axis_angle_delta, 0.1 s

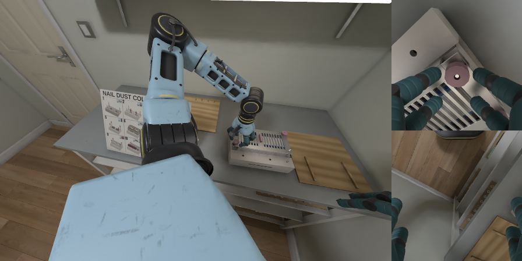R 411 -21 274, 0 0 -100, 0 100 0, 112, tips 19 -66 131, 19 66 131, -19 66 131, -19 -66 131. L 375 363 101, 8 3 -100, -40 92 0, 32, tips 18 24 131, 19 -24 131, -19 -24 131, -19 24 131. Base. Head 72 49. Camera 77 76 578, 20 63 -75, 95 -30 0

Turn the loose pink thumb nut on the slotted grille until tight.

right position: 0.0 0.0 0.0
left position: -0.8 0.9 0.0; rotation: 0.00 0.00 1.00 37.0; gripper: 3.2; thumb: 0.0 0.0 0.0; index: 0.0 0.1 0.0; middle: 0.0 0.0 0.0; ring: 0.0 0.0 0.0
base: 0.0 0.0 0.0
